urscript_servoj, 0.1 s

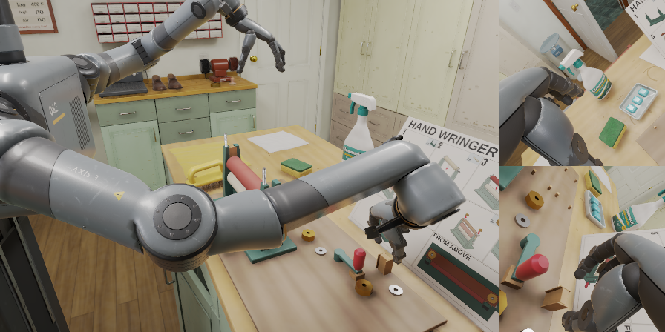R joints 58 36 -30 52 88 -74 -80, 729 -207 76, 25 5 -97, 6 100 6, 27, tips 17 16 123, 26 76 125, 6 44 75, -13 40 66. L joints 62 80 -30 118 77 -89 50, 569 252 367, 0 0 -100, -100 0 0, 96, tips 17 13 122, 29 -106 123, 6 -107 125, -18 -107 121. Torso joints 694. Base. Camera 365 -676 503, 16 89 -42, 98 -18 -2
servoj([1.0041, 0.6211, -0.5199, 0.9163, 1.5379, -1.2895, -1.3927]) # right
rq_move(183) # right
set_thumb([0.017, 0.016, 0.123]) # right
set_index([0.026, 0.076, 0.125]) # right
set_middle([0.006, 0.044, 0.075]) # right
set_ring([-0.013, 0.040, 0.066]) # right
servoj([1.0765, 1.3993, -0.5269, 2.0646, 1.3408, -1.5573, 0.8764]) # left
rq_move(0) # left
set_thumb([0.017, 0.013, 0.122]) # left
set_index([0.029, -0.106, 0.123]) # left
set_middle([0.006, -0.107, 0.125]) # left
set_ring([-0.018, -0.107, 0.121]) # left
set_torso([0.694])
set_base([0.000, 0.000, 0.0000])

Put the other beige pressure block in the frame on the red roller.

servoj([0.9906, 0.6062, -0.5220, 0.8983, 1.5327, -1.2716, -1.4145]) # right
rq_move(200) # right
set_thumb([0.017, 0.020, 0.123]) # right
set_index([0.026, 0.072, 0.125]) # right
